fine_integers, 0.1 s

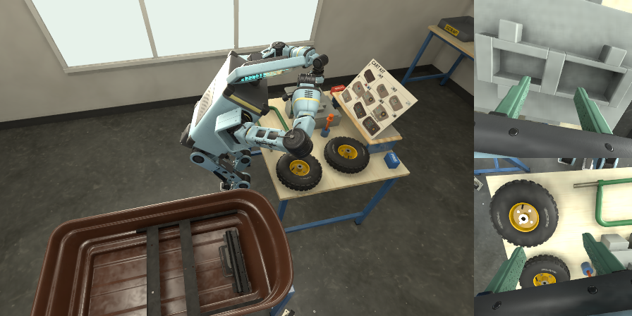R 365 -151 351, 0 1 -100, -43 91 1, 80. L 545 305 186, 1 -1 -100, -25 97 -1, 62. Base. Camera 104 -1152 1227, -3 64 -77, 100 4 0
36538,-15148,35113,-6844,30657,152,8000,54498,30517,18622,-3938,31107,-116,6221,0,0,0

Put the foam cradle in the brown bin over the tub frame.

36539,-15142,35107,-6847,30658,149,8000,54489,30490,18634,-4075,31092,-117,6221,-21,1,1
